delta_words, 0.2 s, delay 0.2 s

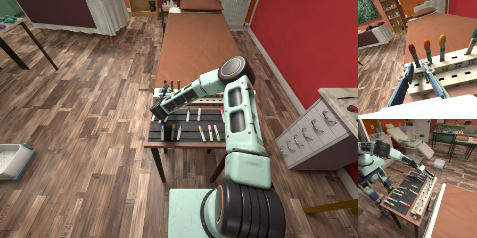R -83 619 693, 1 39 92, 100 1 -2, 27. Base. Camera 713, 0 80 61, 100 0 0

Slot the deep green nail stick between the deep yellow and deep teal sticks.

R right 10 up 6 near 49 tipnear 15 cw 1 tipleft 1 close 4 B500500500
